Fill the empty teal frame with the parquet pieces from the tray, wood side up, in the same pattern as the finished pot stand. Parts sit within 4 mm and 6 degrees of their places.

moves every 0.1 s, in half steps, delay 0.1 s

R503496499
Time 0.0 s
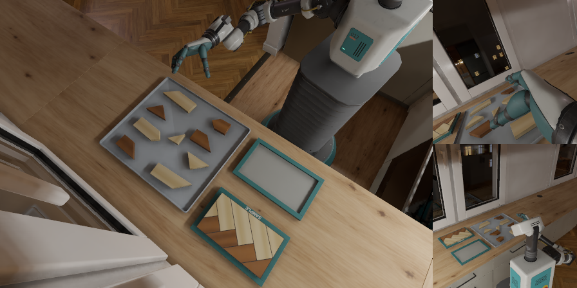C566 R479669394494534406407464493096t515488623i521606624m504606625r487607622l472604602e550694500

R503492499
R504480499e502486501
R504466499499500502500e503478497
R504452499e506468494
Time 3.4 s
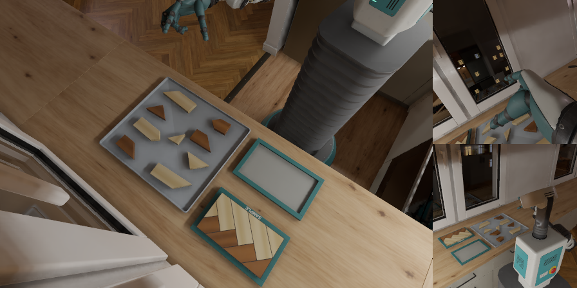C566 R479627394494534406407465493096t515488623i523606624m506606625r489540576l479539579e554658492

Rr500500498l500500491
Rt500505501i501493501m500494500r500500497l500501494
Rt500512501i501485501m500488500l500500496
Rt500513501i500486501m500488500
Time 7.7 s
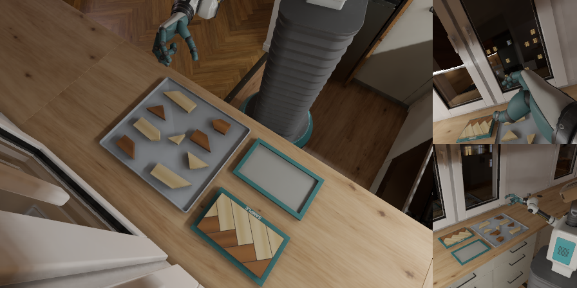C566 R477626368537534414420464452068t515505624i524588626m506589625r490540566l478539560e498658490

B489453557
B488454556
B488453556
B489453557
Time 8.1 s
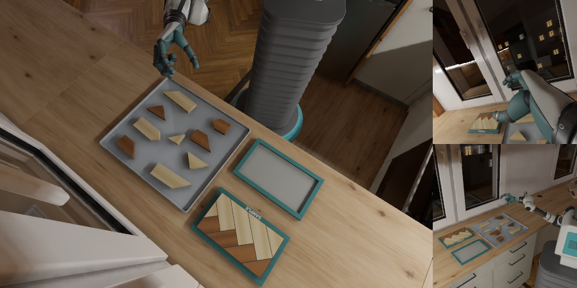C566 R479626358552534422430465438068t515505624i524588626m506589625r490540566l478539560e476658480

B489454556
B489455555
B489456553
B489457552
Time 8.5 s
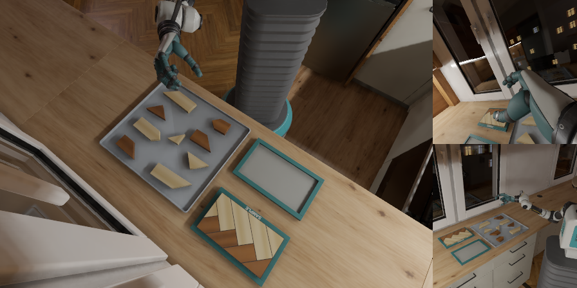C566 R482626351563534430440465428068t515505624i524588626m506589625r490540566l478539560e463658473

B490459550
B490460549
B490462546
B490464544
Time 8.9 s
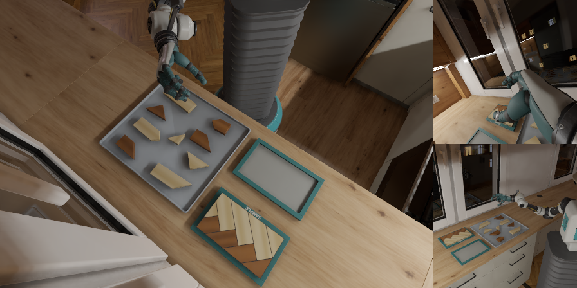C566 R487626343574534442453465419068t515505624i524588626m506589625r490540566l478539560e447659458

B491466542
B491467540
B491470536
B492473532
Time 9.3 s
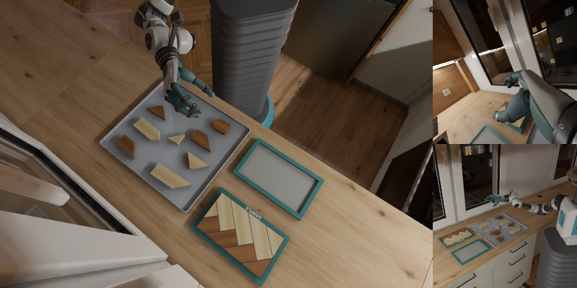C566 R493627334580535452463465414068t515505624i524588626m506589625r490540566l478539560e433655450

R486492527 B493477528
R493500502 B495480525
R503510480 B497483521
R513508477 B498485519
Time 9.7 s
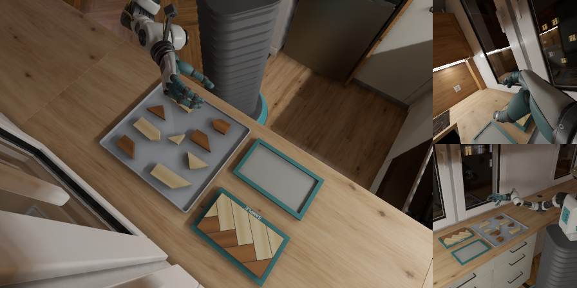C566 R492625339584534457470464412068t515505624i524588626m506589625r490540566l478539560e430656444

R512504483 B498488516
B498490512
B497493507
hold
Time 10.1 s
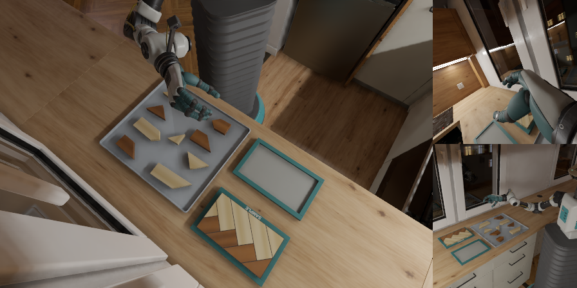C566 R497627332586534461474465410068t515505624i524588626m506589625r490540566l478539560e431659437

hold
hold
hold
hold
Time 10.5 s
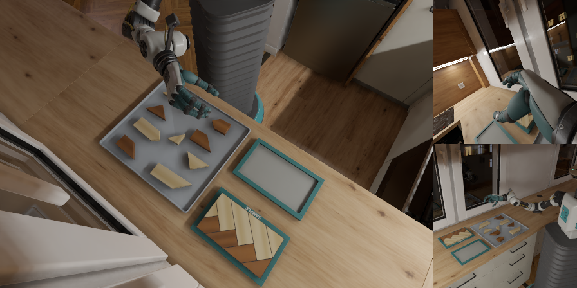C566 R496626333586534462474464410068t515505624i524588626m506589625r490540566l478539560e430659437

hold
hold
hold
hold
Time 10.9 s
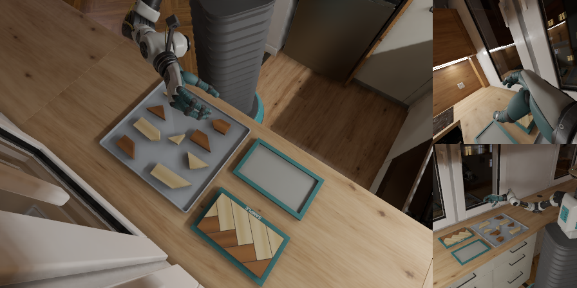C566 R496627333586534462474465410068t515505624i524588626m506589625r490540566l478539560e429658437

hold
hold
R498504499500500506500
R494512498501500515500
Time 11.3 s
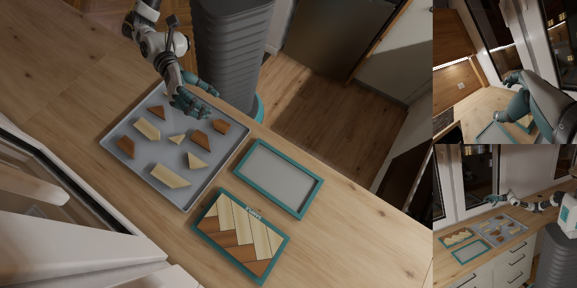C566 R496627333585535462474464410068t515505624i524588626m506589625r490540566l478539560e429658437

R489520496501498526500
R487524495502496535500
R483530494503494539500
R480532497502494541500
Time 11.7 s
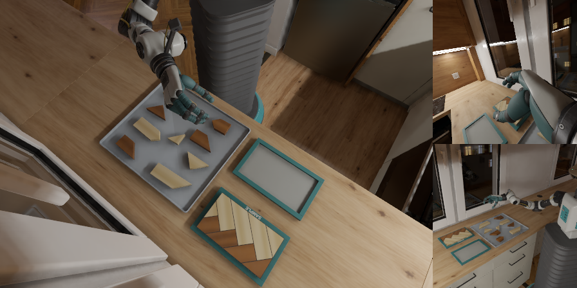C566 R493633332577553464484461409068t515505624i524588626m506589625r490540566l478539560e427655435

R478532501502492541500
R478532503502490541500
R477532504503488539500
R476534508503486537500
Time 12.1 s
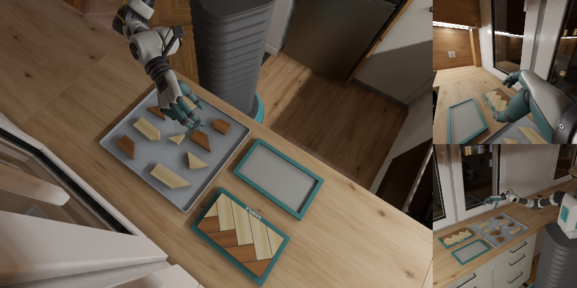C566 R488640332564571469499460408068t515505624i524588626m506589625r490540566l478539560e425652435

R475532510503484537500
R474532514503482537500
R473532516502480537500
R472534518502478535500
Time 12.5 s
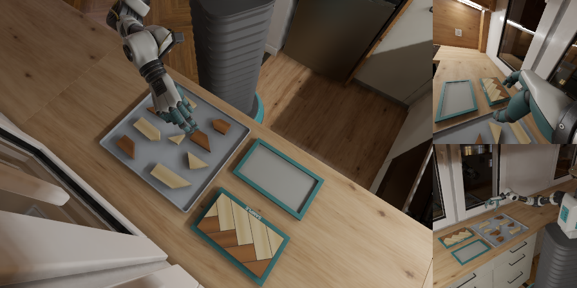C566 R481649334545587478522466409068t515505624i524588626m506589625r490540566l478539560e420646434

R472534518502478535500
R473532520505476534500
R473532522505474534500
R472532524504472531500
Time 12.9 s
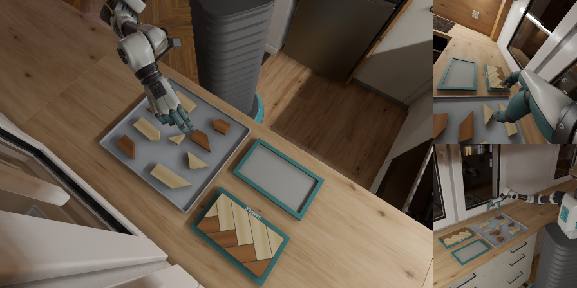C566 R475656338526595486543475413068t515505624i524588626m506589625r490540566l478539560e418642434

R470532525502472529500
R471532526503470527500
R471530526503470527500
R471532528504468525500
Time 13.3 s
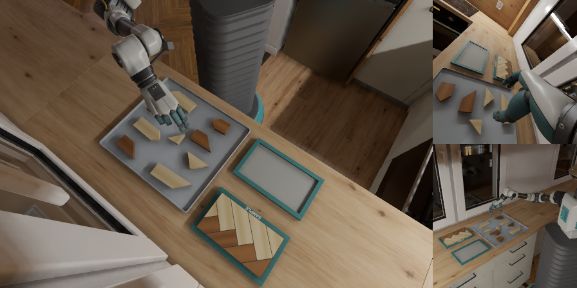C566 R468663343510599492564487424068t515505624i524588626m506589625r490540566l478539560e414638436

R470532530504466525500
R470532530504466523500
R472530530503464520500
R473530528504464518500
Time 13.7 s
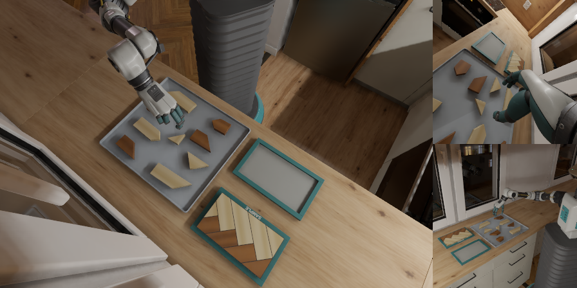C566 R462670348497600495579499438068t515505624i524588626m506589625r490540566l478539560e412635437

R472528530503462516500
R474530531503462514500
R474528531504462512500
R476530532504460512500
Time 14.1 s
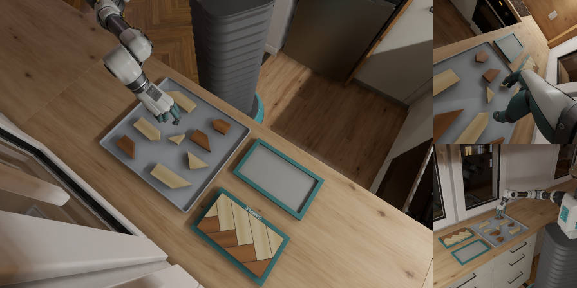C566 R456676354488599495592509461068t515505624i524588626m506589625r490540566l478539560e410632438

R476528530503460510500
R476528530502460507500
R476526530502460505500
R478524530501460504500
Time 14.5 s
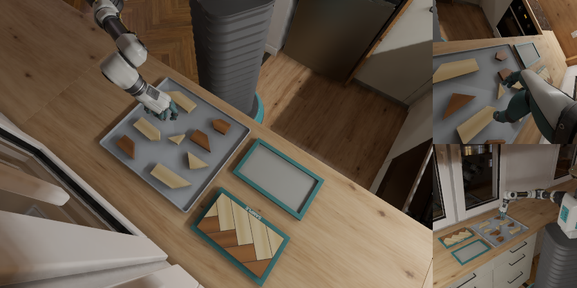C566 R450683361484598492598516491068t515505624i524588626m506589625r490540566l478539560e409630439

R480524531501460503500
R481524529502458501500
R481524529501458498500
R483522528499460496500
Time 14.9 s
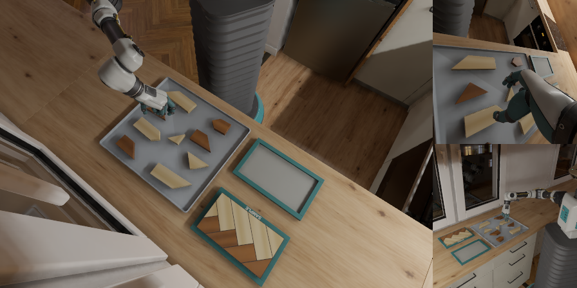C566 R446688366486598488597516519068t515505624i524588626m506589625r490540566l478539560e408630440

R483522528499460496500
R485520529500460494500
R488520528499460491500
R486518527500460489500
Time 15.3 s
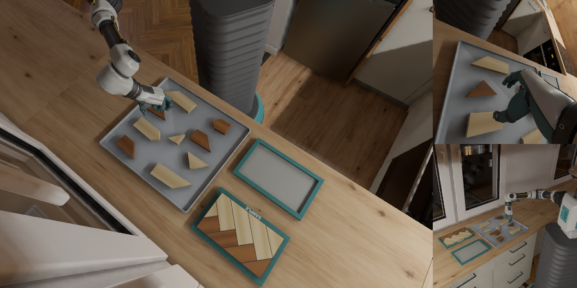C566 R443693371493599485590513542068t515505624i524588626m506589625r490540566l478539560e408630440

R488518528498460487500
R490516526498462487500
R490516526497462486500
R493514525497464484500
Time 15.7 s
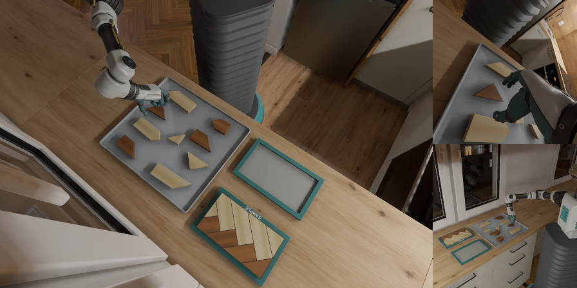C566 R441697376508598484574505567068t515505624i524588626m506589625r490540566l478539560e409633441

R494510523497468484500
R497508520497472486500
R498504516498478489500
R500502513499484491500
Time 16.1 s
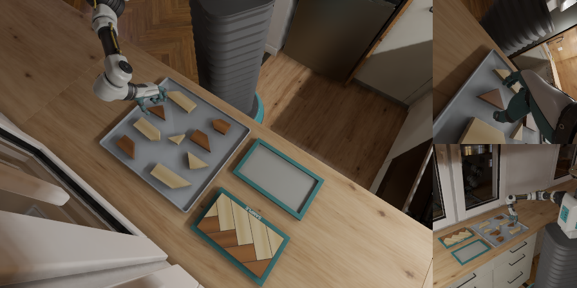C566 R440699380521597485560500580068t515505624i524588626m506589625r490540566l478539560e409634442

R500498506498488495500
R501498504499492497500
hold
hold
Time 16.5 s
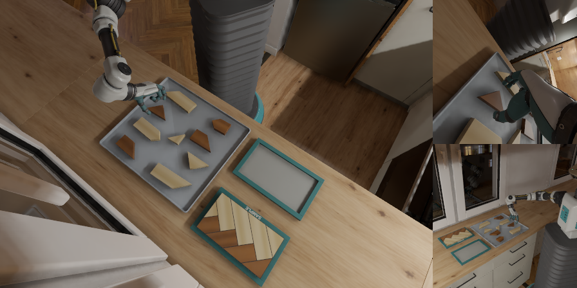C566 R440700381525596485555499583068t515505624i524588626m506589625r490540566l478539560e409635442

R501496503500500500500
hold
hold
R506516500t500505500i500496500m500495500
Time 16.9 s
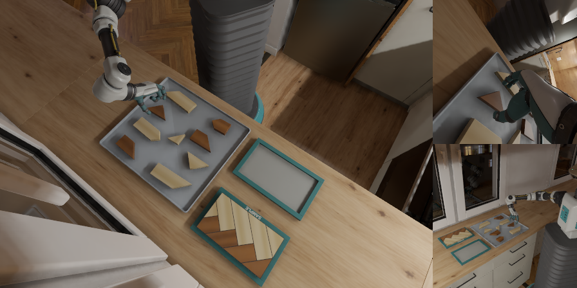C566 R440700381525596485555498584068t515505624i524588626m506589625r490540566l478539560e409635442

R511532498
R511536500t500505500i500496500m500495500r500500501
R506526500t500504500i500496500m500495500
R502516501t500504500i500496500m500495500
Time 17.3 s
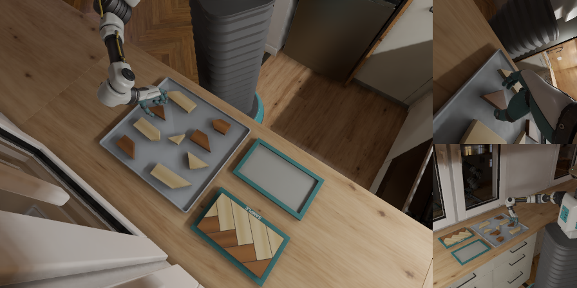C566 R441706380525596485555498583057t515511624i524583626m506583625r490540566l478539560e413642442

R502508501t500504500i500495500m500495500
Rt500504500i500495500m500495500
Rt500504500i500495500m500495500
Rt500504500i500495500m500495500
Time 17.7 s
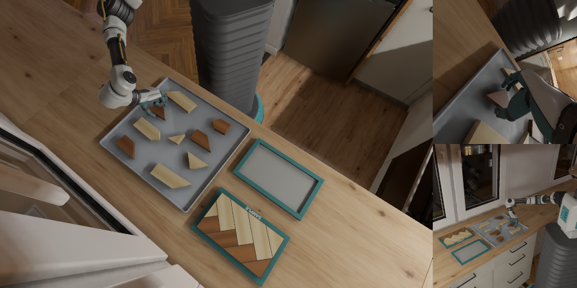C566 R441707380525596485555498584046t515515624i524577626m506576625r490540566l478539560e414643441

Rt500504500i500494500m500495500
Rt500504500i500494500m500495500
Rt500499500i500494500m500499500
Rt500504499i500498499m500499499r500500499l501500499
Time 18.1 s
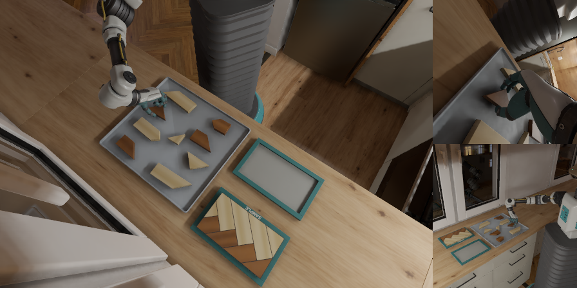C566 R441707380525596485555498584040t515517625i524572626m506572626r490540566l478539560e414643441

Rt500509499i499498499m500497499r500500497l501500497
Ri499499499
Rt500507499r500500497l501500497
Ri500497499m500496499r500500497l500500497
R504486501i500496500r500500497
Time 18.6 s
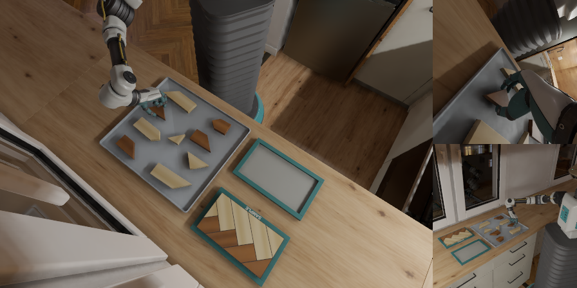C566 R441707380525596485555498584039t515519624i524573625m506573626r490540563l479539557e414643441

R504466501r500500497l500501498
R508448495500508500500t501507499m500496499r500501498l500501498
R521442482500520500500
R536452473500532500500r500501499l500501498
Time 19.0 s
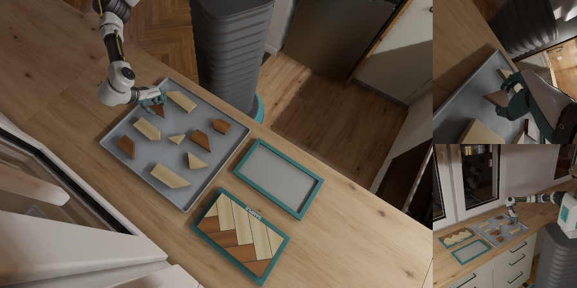C566 R442701379525596484558498582039t515518624i524572626m506572625r490540560l479540554e411637441

R543472464501538498500r499501498
R545488463501540498500i499496499m500496499l500501499
R546496461498542499500t500508499r500501499
R546496461498542499500t500509499m500495499r500501499l500501499
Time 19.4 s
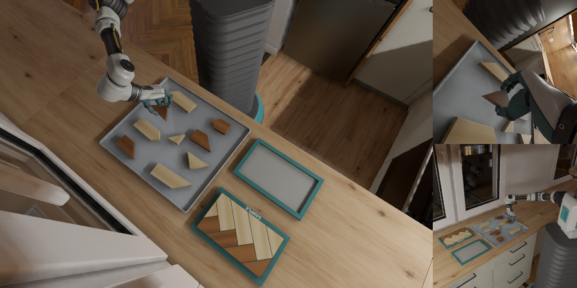C566 R450696372520596479577498564039t516518624i524572626m506572625r490541558l478541552e411637440

R543496463498542499500
R543496463498542499500r500501499
R543496463500540500500
R546498461500540500500
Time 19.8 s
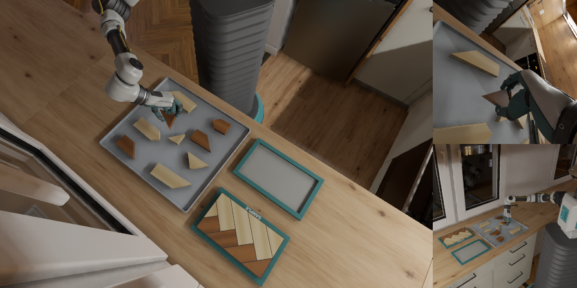C566 R458696364513596474592498540038t515518624i524572625m506572626r490542557l478542551e413641440

R546498461498540499500
R545496463498542499500
R545496463498542499500
R546496461498542499500
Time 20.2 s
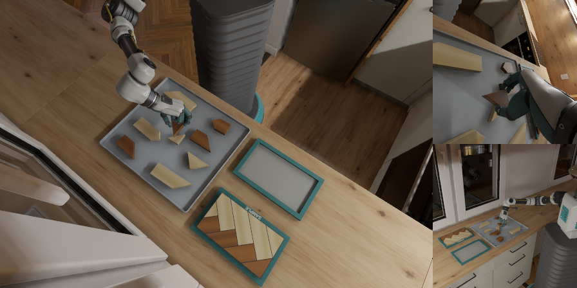C566 R466696356506596471599498512038t515519624i524572625m506572626r490542557l478542551e419650440

R544496461498540499500
R544496461500540500500
R546496461500540500500
R546498461499542502500
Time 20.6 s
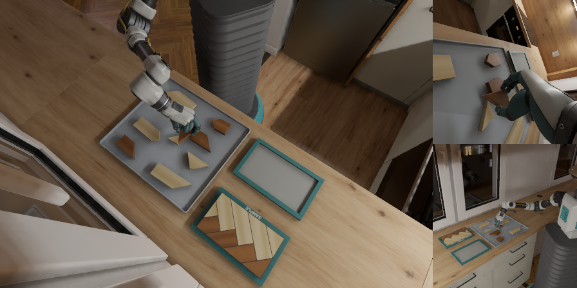C566 R473696349499596470599497488038t515519624i524572625m506572626r490542557l478542551e427658439

R545498463497542501500
R543496463497542501500
R543496463500540500500
R544496461500540500500
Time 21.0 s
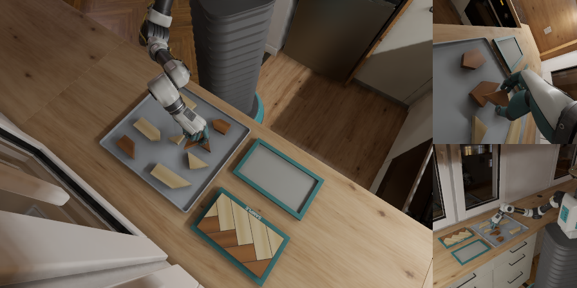C566 R481696341491595472592497461038t515519624i524572625m506572626r490542557l478542551e444668437

R544498461499542502500
R544498461497542501500
R544496461497542501500
R542496460499540502500
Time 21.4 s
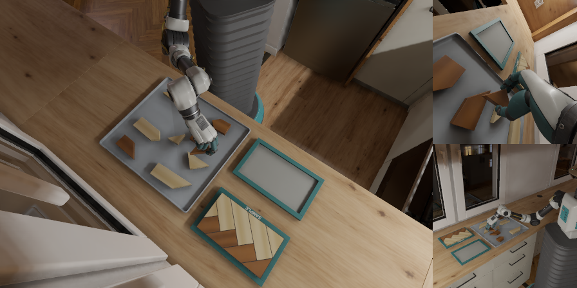C566 R491696332483596476575497434038t515519624i524572625m506572626r490542557l478542551e468673432

R542496460499540502500
R542496462499540502500
R542496462497540501500
R540496466497538501500
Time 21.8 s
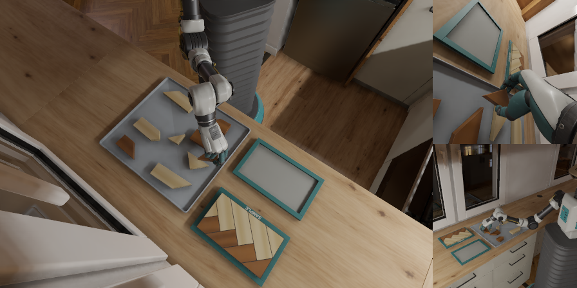C566 R499696324476596482554498416038t515519624i524572625m506572626r490542557l478542551e485670426

R534496470499534502500
R527496478499526502500
R519496482497518501500
R512498491497512501500
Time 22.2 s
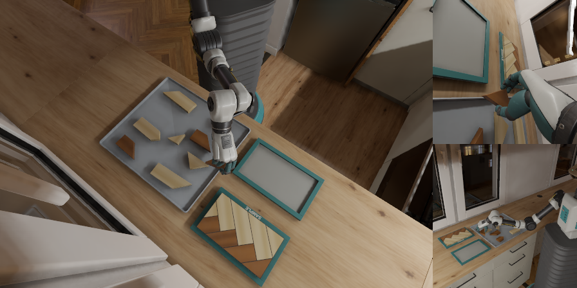C566 R504696318473595487536498407038t515519624i524572625m506572626r490542557l478542551e493665423

R505496498
hold
hold
hold
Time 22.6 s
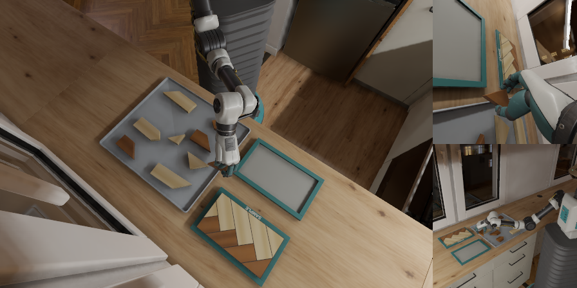C566 R506696317472595488531497405038t515519624i524572625m506572626r490542557l478542551e496664422

hold
hold
hold
R501496504
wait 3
B502502500
B507507500
B515514500
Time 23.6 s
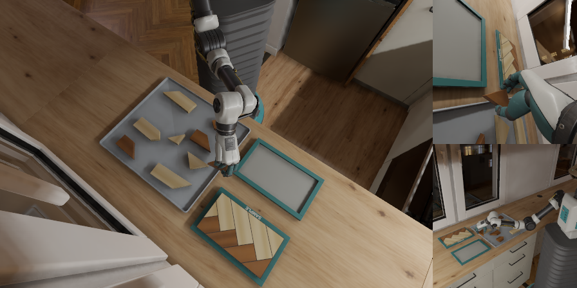C566 R506696317472595488531497405038t515519624i524572625m506572626r490542557l478542551e496664422

B524522499
B531528499
R507500498502500501500 B538534499
B543539499
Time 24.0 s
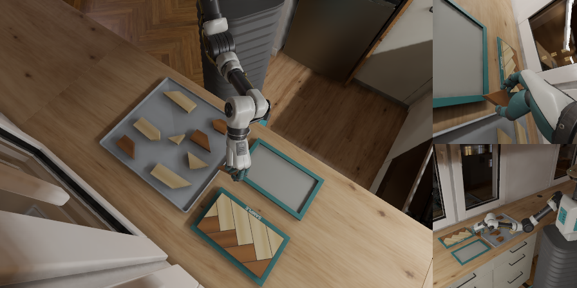C566 R517697311472595488531497405038t515519624i524572625m506572626r490542557l478542551e507664417

B546542498
B545541499
B541539500
B540538500
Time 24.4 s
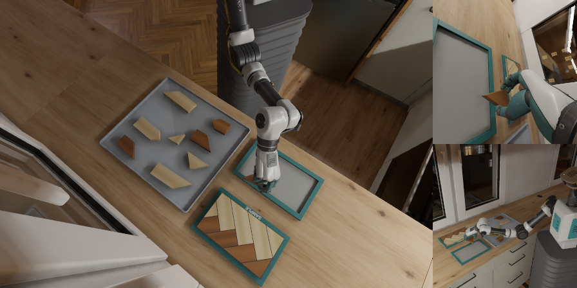C566 R541694303472595487530496405038t515519624i524572625m506572626r490542557l478542551e534665405

B537534499
B533529499
B526523499
B518517500
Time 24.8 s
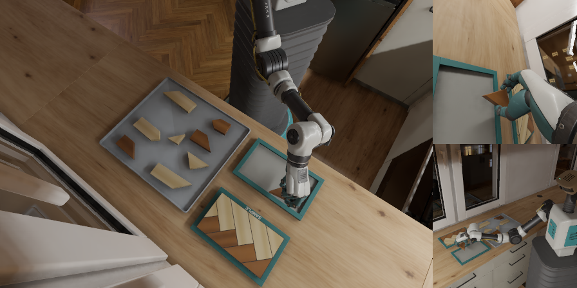C566 R559697291471595489530498405038t515519624i524572625m506572626r490542557l478542551e549663397

B509509500
hold
hold
hold
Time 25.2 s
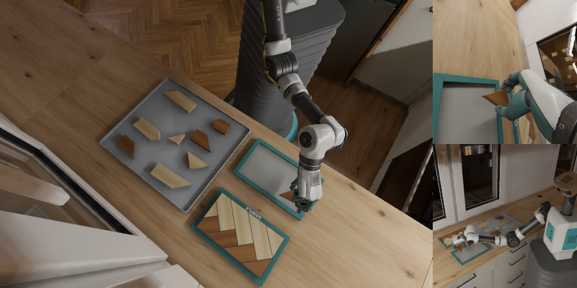C566 R564696290472595488530497405038t515519624i524572625m506572626r490542557l478542551e554664395

hold
hold
hold
hold
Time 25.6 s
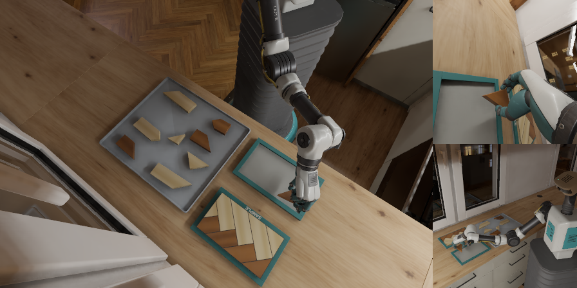C566 R564697289472595489530498405038t515519624i524572625m506572626r490542557l478542551e555663394

hold
hold
hold
hold
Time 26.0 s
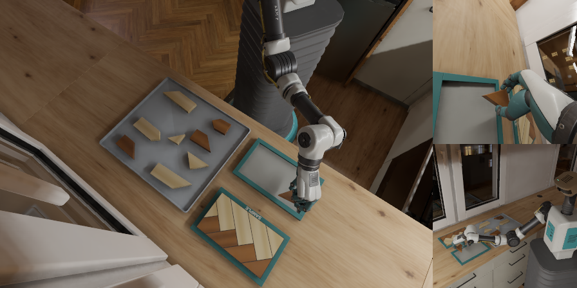C566 R564696289472595489530497405038t515519624i524572625m506572626r490542557l478542551e555663394

R511496493500508500500
R518496485500516500500
R525496479498520499500
R525498479497522501500
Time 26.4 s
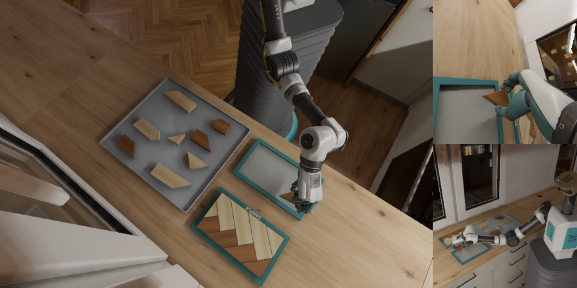C566 R566697287471595491524498403038t515519624i524572625m506572626r490542557l478542551e558660391

R521502484497518501500
R514506490500512500500
R506508496500506500500
R502504501
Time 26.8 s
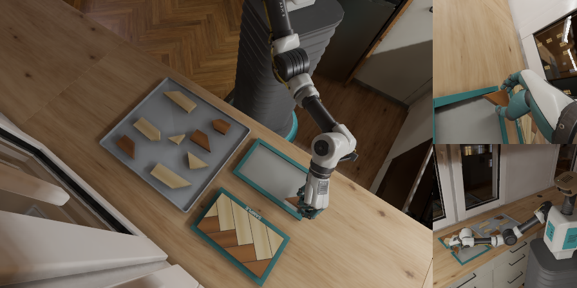C566 R569698284470595493513497401038t515519624i524572625m506572626r490542557l478542551e562654388

hold
hold
hold
R496502505498500493500
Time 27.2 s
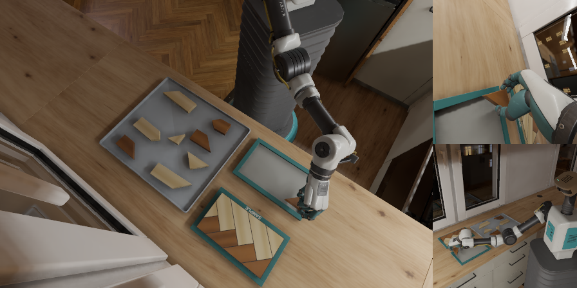C566 R569699284470595493512497401038t515519624i524572625m506572626r490542557l478542551e562654388

R493510508498500487500
R490516509494498487500
R493516508491498490500
R497518508487500495500
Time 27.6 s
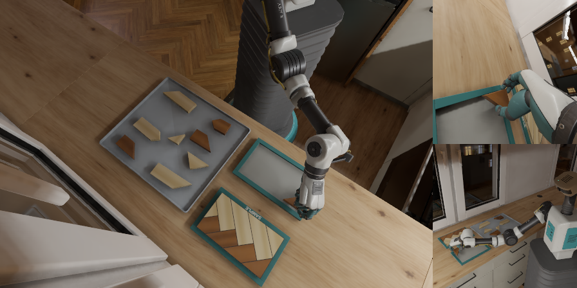C566 R568702284477597490513493401038t515519624i524572625m506572626r490542557l478542551e559659391

R502514507488500498500
R504512506490500498500
R501508504
R501506503
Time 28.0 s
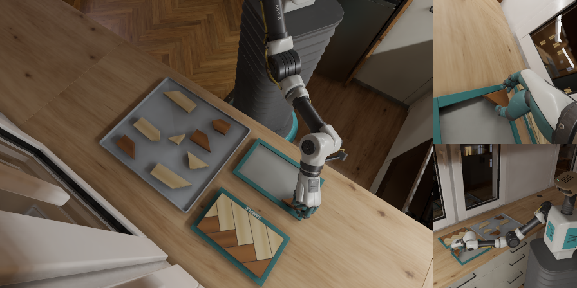C566 R568705285479596484513486402038t515519624i524572625m506572626r490542557l478542551e558662394

R499504502498500499500
hold
R501498504
hold
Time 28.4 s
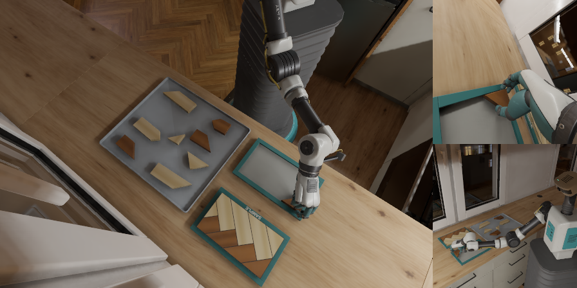C566 R568706285479596483513485402038t515519624i524572625m506572626r490542557l478542551e557663395

hold
R501496503
Rt500504499i499498499m500498499
R501494503t499500500i501500500m500499500
R500492500t500498500i500502500m500502500
Rt500496500i500504500m500505500
